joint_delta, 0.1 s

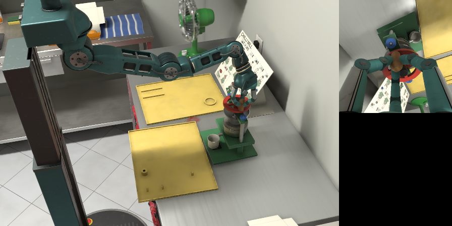R joints -2 62 42 -30 -81 -128, 699 -25 293, -3 4 -100, -63 78 5, 17, tips 0 -15 151, 15 9 151, -16 9 151. Torso joints 839. Base. Camera 178 -1266 1356, 13 75 -64, 98 -20 -4

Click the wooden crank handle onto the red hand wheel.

R501502488501509504496t500522487i472485480m529483479 B500500500
